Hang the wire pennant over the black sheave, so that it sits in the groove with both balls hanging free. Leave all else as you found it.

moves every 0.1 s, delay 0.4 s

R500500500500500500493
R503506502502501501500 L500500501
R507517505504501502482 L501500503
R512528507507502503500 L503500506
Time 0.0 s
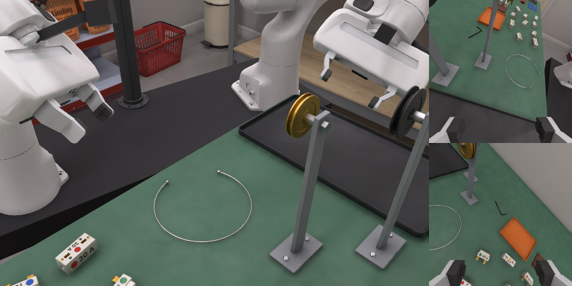C538 R467566346569566470497462408080e386514466 L556590405444562445419470550080e541499525

R516537510509503504481 L503500509
R518542512510504505500 L504500512
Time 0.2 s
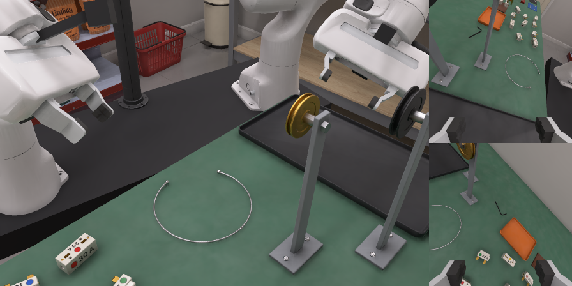C538 R467566346569566471497462407080e386514466 L556590405444562445419470550080e541499525

R518545513510504506488 L504500513
R519546513510503505500 L505500514
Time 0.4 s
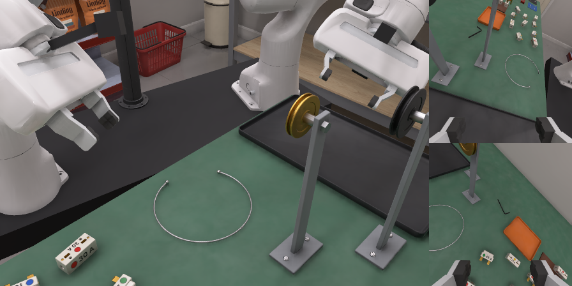C538 R469571348567569473496466406062e387513465 L557590406444562445419470550080e541500526

R520546513509503505488 L505500516
R519546513508504505500 L505500516
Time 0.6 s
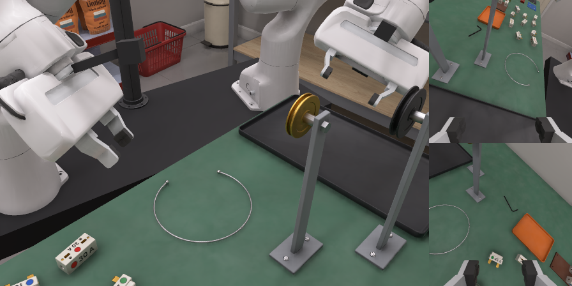C538 R473580350564573476495473404049e389510461 L557591409444562445419470550080e540500527

R519546514508504505500 L505500515
R518544513508503505500 L504500513
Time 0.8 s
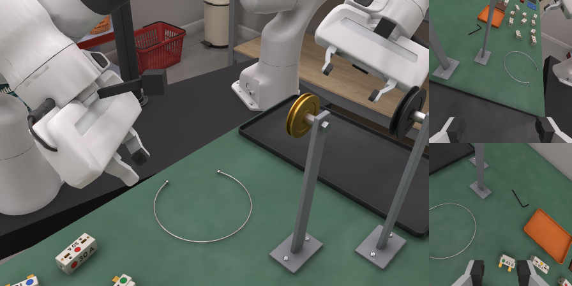C538 R477590353560578480493481402037e392507455 L558591411444562445419470550080e540500530

R517542512507503504500 L504500512
R515535510505503503500 L503500509
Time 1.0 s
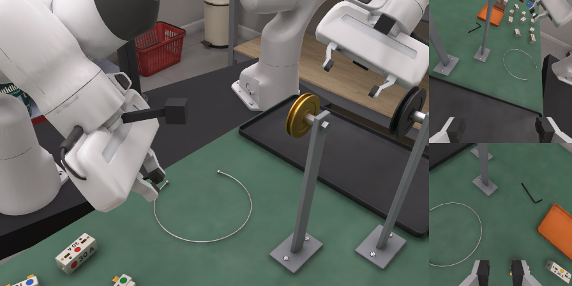C538 R482600356556581484491487401025e397503447 L559590415444562445419470550080e538501533

R511527508504502503500 L502500506
R506516505 L501500503
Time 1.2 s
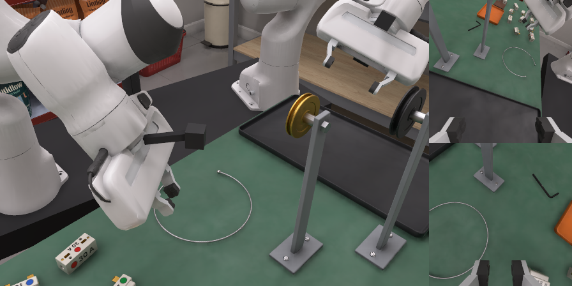C538 R486610359553584488488493401025e402501436 L560590418444562445419470550080e537501536

R502506502
hold
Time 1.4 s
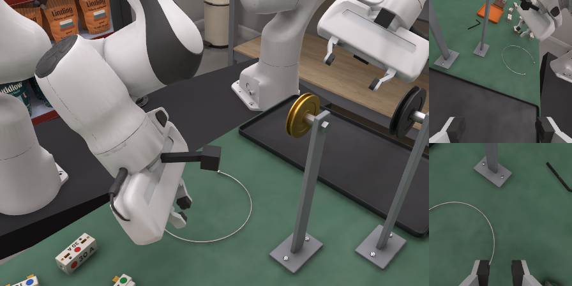C538 R490619361550586491485498401025e408500425 L561590421444562445418470550080e536502538

hold
R501502500
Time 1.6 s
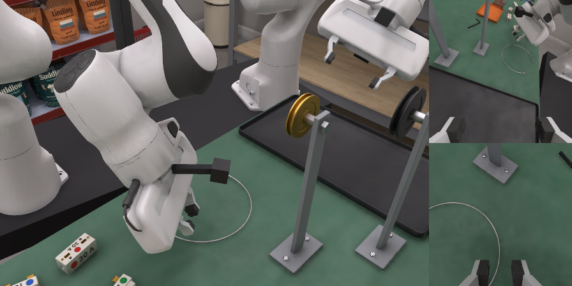C538 R492624363548587492484500401025e412501416 L562590422444562445419470550080e535502539

R503508499
R505515499 L500500500
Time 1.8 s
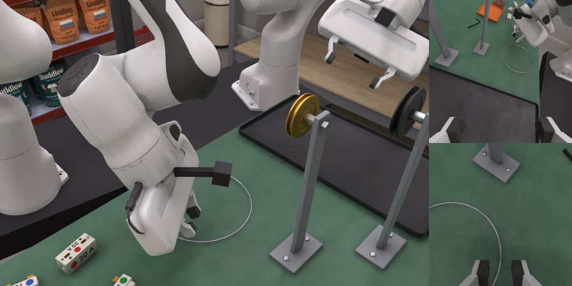C538 R492625363548587492484500401025e413501413 L562590422444562445419470550080e535502539

R506518498
R506516499501500501500
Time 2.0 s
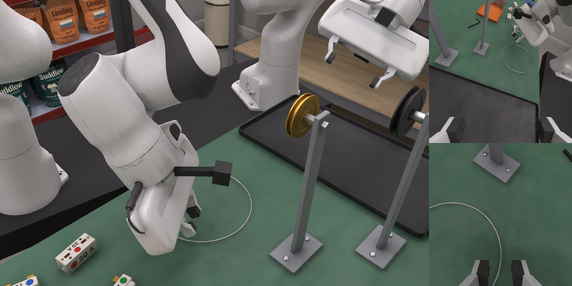C538 R492625363548587492484500401025e413501413 L562590422444562445419470550080e535502539

R505513499
R503510500
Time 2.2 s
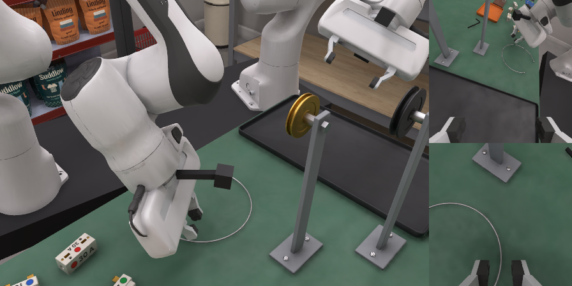C538 R493627363548587492484500401025e414502411 L562590422444562445419470550080e535502539

R501507500e504505488
R500504500
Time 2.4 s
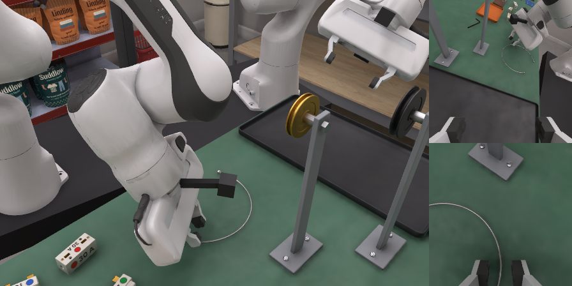C538 R494631363548587492484500401025e417504404 L562590422444562445419470550080e535502539

R500503499
R500504500
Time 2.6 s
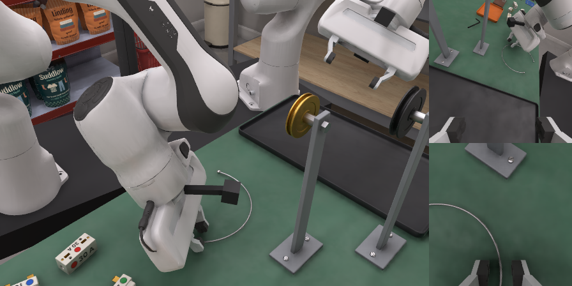C538 R495634362547588493484500401025e419506400 L562590422444562445419470550080e535502539

hold
hold
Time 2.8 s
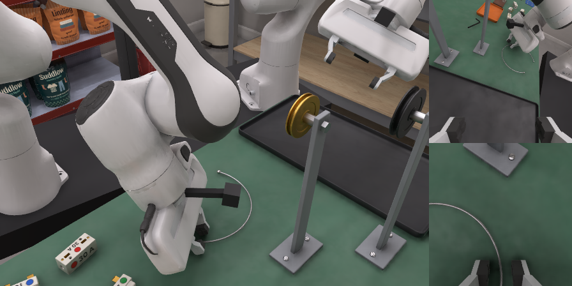C538 R495635363548588493484500401025e420507397 L562590422444562445419470550080e535502539

R500502501
R500501501500500500475
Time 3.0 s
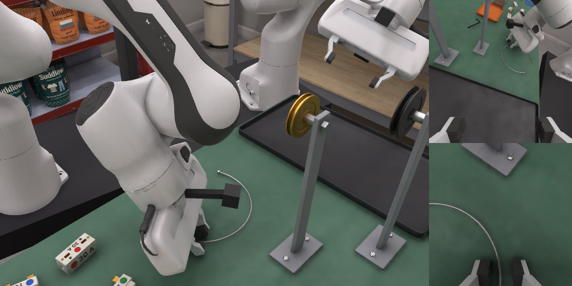C538 R495635362548588492484500401025e420507397 L562590422444562445419470550080e535502539

hold
hold
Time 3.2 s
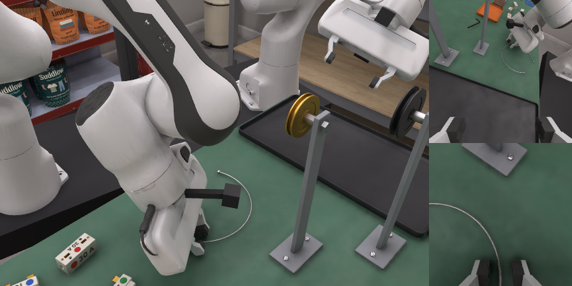C538 R495635362548588492484500401025e420507397 L562590422444562445419470550080e535502539

hold
hold
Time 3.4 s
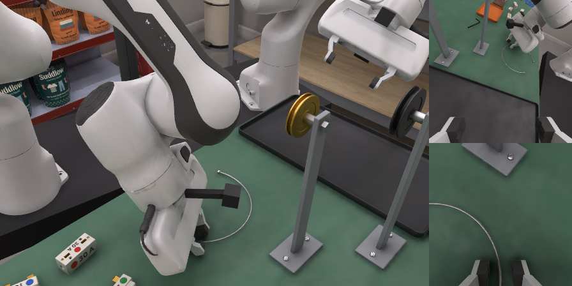C538 R495635362548588492484500401025e420507397 L562590422444562445419470550080e535502539

hold
R501499500
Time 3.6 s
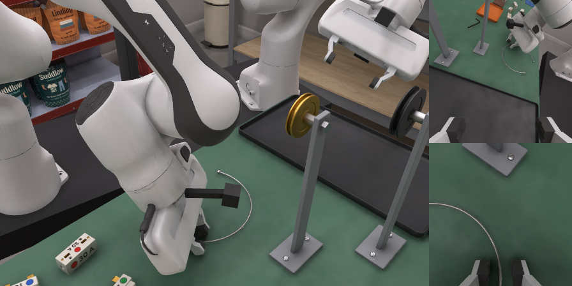C538 R495635363548588493485500401018e420507397 L562590422444562445419470550080e535502539

R501491502500498500500
R502480505499495500500
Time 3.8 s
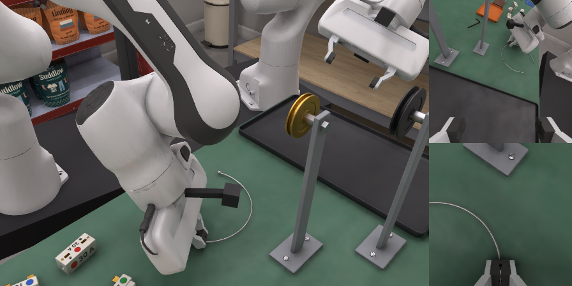C538 R495635363548588492484500401001e420507397 L562590422444562445419470550080e535502539

R503470509498493500500
R503463511498492500500
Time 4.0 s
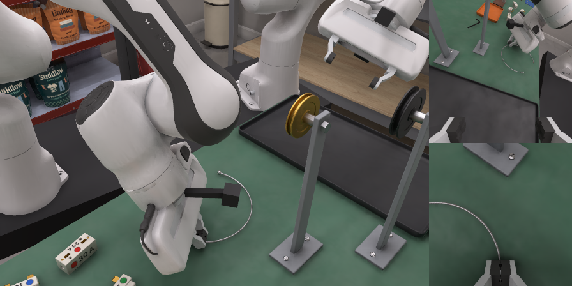C538 R495635363548588492484500401001e420507397 L562590422444562445419470550080e535502539

R503456513497490501500
R504452514497489501500
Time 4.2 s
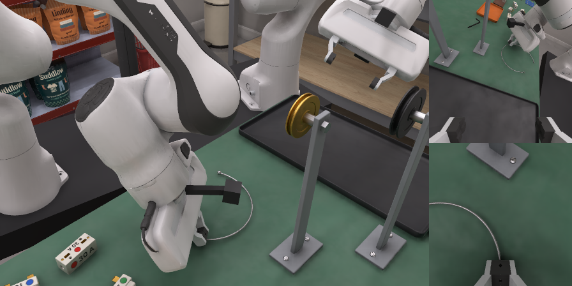C538 R496632363548588494487500401000e419506398 L562591422444562445419470550080e535502539

R507449515497488500500
R509448515497488500500e479510556
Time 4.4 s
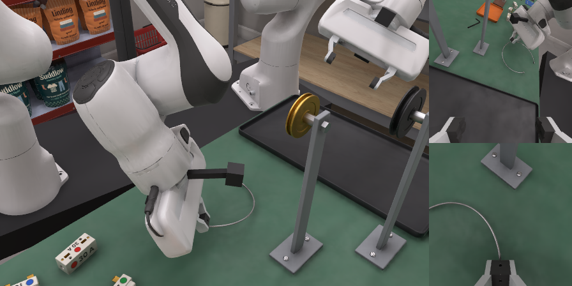C538 R496625365548588495492499400000e415503407 L562591422444562445419470550080e536502539

R513449515498488500500e483511543
R518450515498488500500
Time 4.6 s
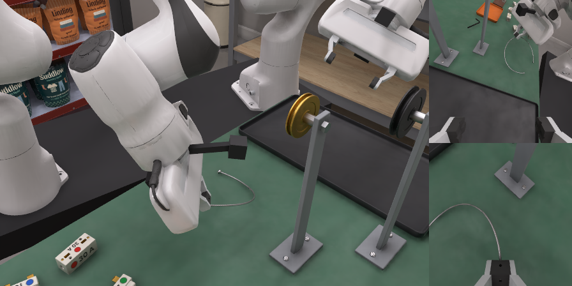C538 R497615368547588497500497400000e410501423 L562590422444562445419470550080e536502539

R524453515498487500500
R529457517497487499500
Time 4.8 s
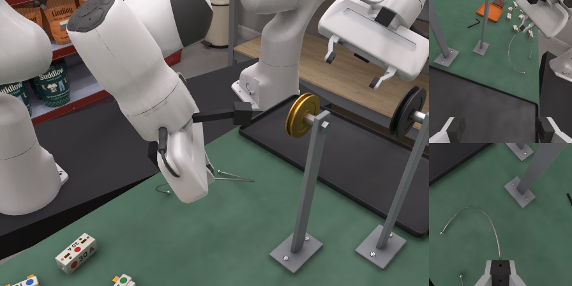C538 R499604372547588499509494401000e405501437 L562590422444562445419470550080e536502539

R535463517497487499500
R541467517498487499500
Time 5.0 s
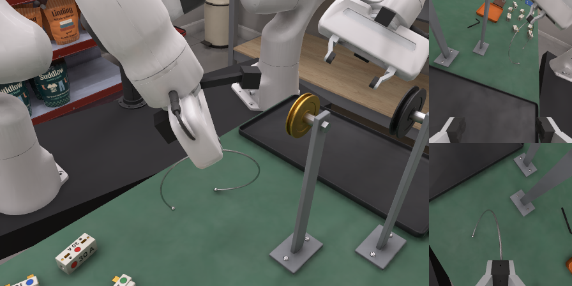C538 R502593375547588502518493402000e401504448 L562590422444562445419470550080e536502539

R546473515498488499500
R548478513498488498500
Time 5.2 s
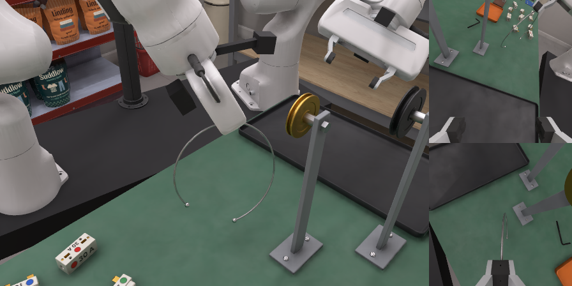C538 R507583379546589505528491404000e399505451 L562590422444562445419470550080e535502539

R549484510498488498500
R548488505498489498500
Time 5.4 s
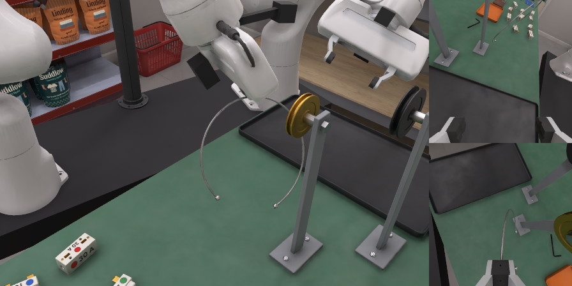C538 R515575383546589507537488408000e399505450 L562590422444562445419470550080e535502539

R545491501498490497500
R541492497499490497500
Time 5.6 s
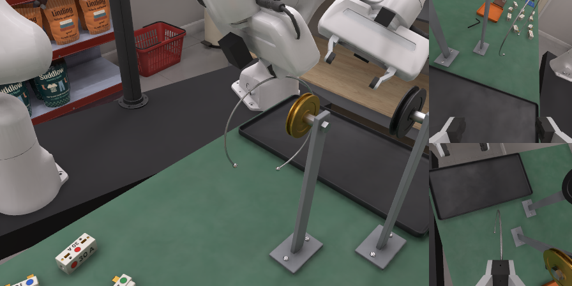C538 R526569386545589510546487412000e403503445 L562590422444562445419470550080e535502539

R538492490499490497500
R534492483499490497500
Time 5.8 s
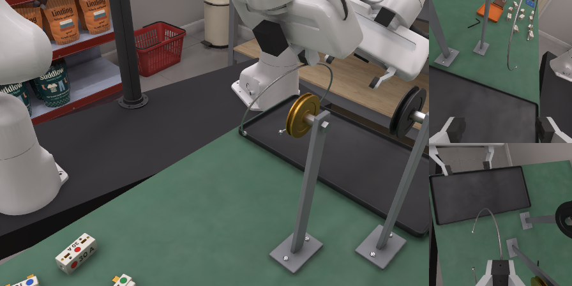C538 R536566388544589513554485417000e407502436 L562590422444562445419470550080e535503539

R525492476499490497500
R515491470499491497500e511515463
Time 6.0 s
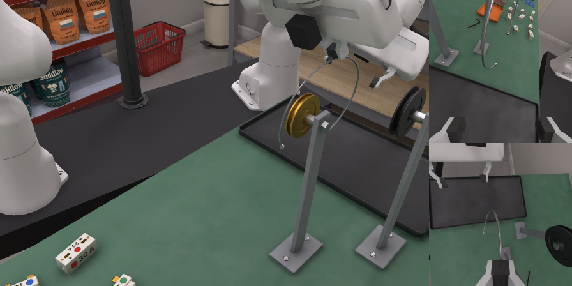C538 R546564388544588515560483422000e412501424 L562590422444562445418470550080e535503539

R505492469499492497500
R498494472499494498500
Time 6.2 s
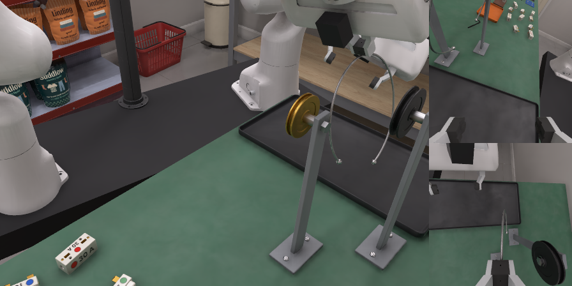C538 R554562386544588517566481427000e416503409 L562590422444562445419470550080e535503539

R495495481499496499500
R495497488500498499500
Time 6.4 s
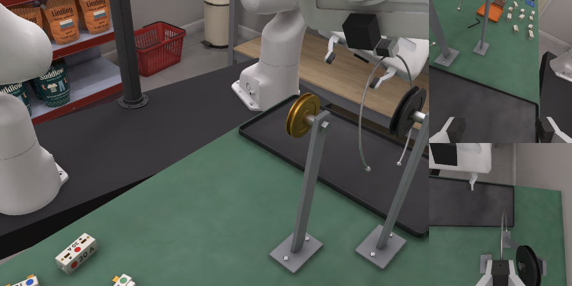C538 R558560380544588519571479433000e419506398 L562591422444562445419470550080e535503539

R497499493
R499500498500500500500
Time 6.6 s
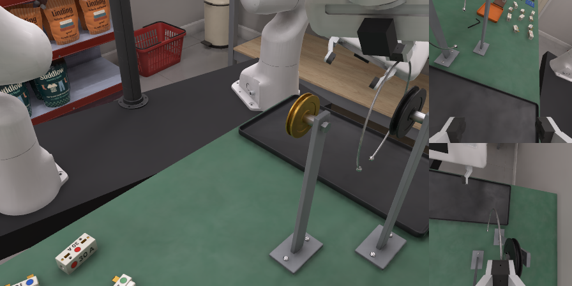C538 R559558373545587521574477437000e420509392 L562591422444562445419470550080e535503539

hold
hold
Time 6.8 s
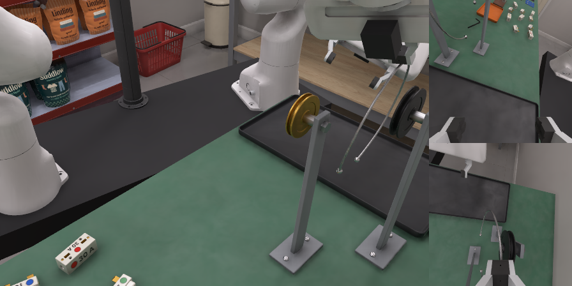C538 R558557370544587522576476439000e420509391 L562590422444562445419470550080e535502539

hold
hold
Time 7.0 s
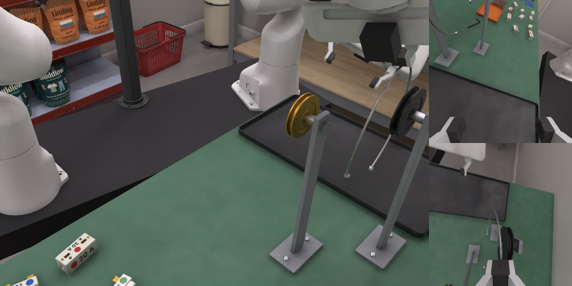C538 R557557368545587522576476439000e419509390 L562590422444562445419470550080e535502539

hold
hold
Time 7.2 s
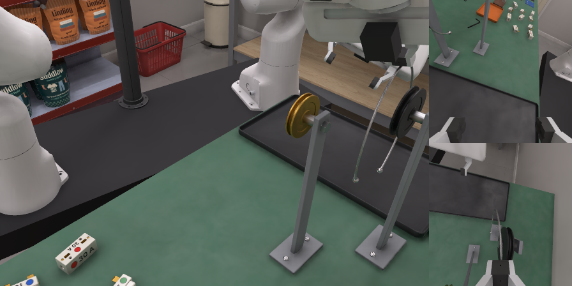C538 R557557368545587522576476440000e419509390 L562590422444562445419470550080e535502539

R503501495500503500500
R506503490500506500500
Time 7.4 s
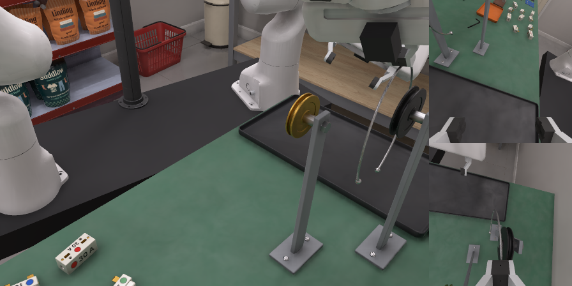C538 R557557368545587522576476440000e419509390 L562590422444562445419470550080e535502539

R506505489500507500500
R505506491500506500500
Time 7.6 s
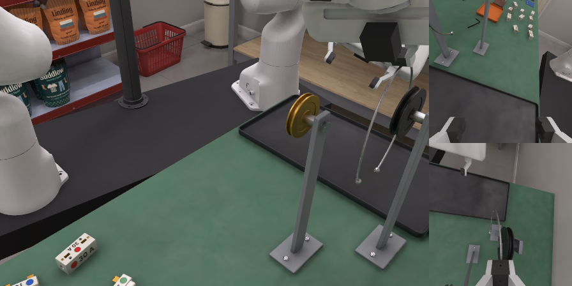C538 R557557368545587522576476439000e419509390 L562590422444562445419470550080e535502539

R502507494
R500510495500501500500
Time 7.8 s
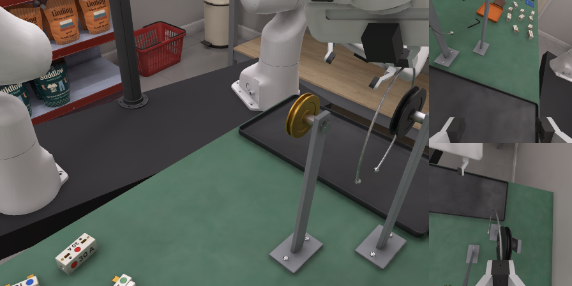C538 R558557367545587521574476437000e420509390 L562590422444562445419470550080e535502539

R498510497
R498509498500501499500
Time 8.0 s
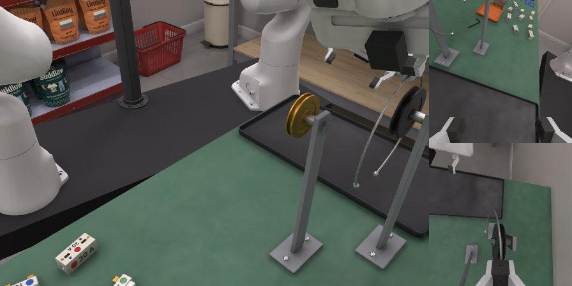C538 R559559365546587518571477433000e421510389 L562590422444562445419470550080e535502539

R497507497502501497500
R496504497505500494500
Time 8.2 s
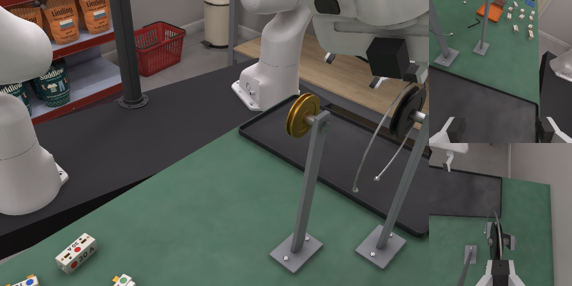C538 R560561363546587518570477432000e422511388 L562591422444562445419470550080e535502539

R496504496507500493500
R496503496506500494500
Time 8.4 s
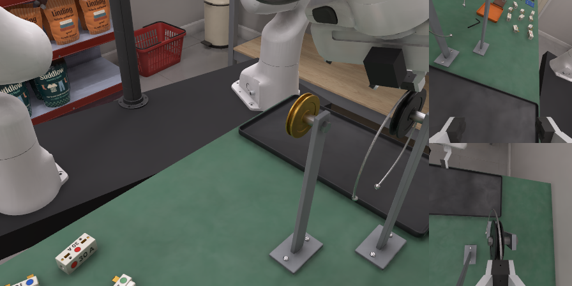C538 R559563363547587518569477432000e422511388 L562590422444562445419470550080e535502539

R498502497504500496500
hold
